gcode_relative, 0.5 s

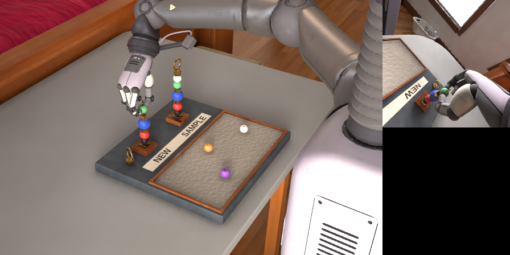R 538 -200 115, -9 -1 -100, -9 100 -1, 6, tips 15 25 90, 15 51 92, 5 37 55, -8 35 49. Base. Camera -45 527 713, 44 -70 -57, -84 -54 1

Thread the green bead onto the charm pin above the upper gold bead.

G91 G1 X2.1 Y0.2 Z-3.3 A0.0 B0.0 C0.0 S7.0
M100 (thumb) 0.2 -3.6 1.4
M100 (index) -0.5 5.9 2.0
M100 (ring) 0.0 0.0 -0.9
